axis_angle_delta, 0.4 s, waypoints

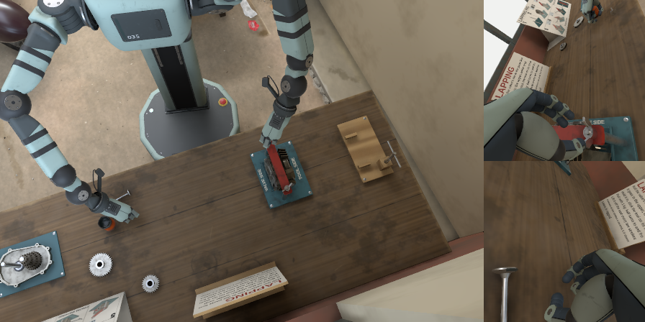R 582 -155 16, -1 0 -100, 50 87 0, 9, tips 14 24 90, 14 55 91, 5 36 62, -8 34 55. L 441 325 180, 0 1 -100, -80 60 1, 25, tips 12 -20 104, 20 -59 105, 5 -58 105, -9 -34 55. Base. Camera 879 213 1335, -31 2 -95, 12 99 -2

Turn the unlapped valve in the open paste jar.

right position: -1.9 -0.2 1.6; rotation: 0.00 0.01 -1.00 13.2; gripper: 0.6; thumb: 0.0 0.2 0.0; index: 0.0 -0.2 0.0; middle: 0.0 0.0 0.0; ring: 0.0 0.0 -0.1
left position: 0.0 0.0 0.0; gripper: 2.5; thumb: 0.0 0.0 0.0; index: 0.0 0.0 0.0; middle: 0.0 0.0 0.0; ring: 0.0 0.0 0.0
base: 0.0 0.0 0.0
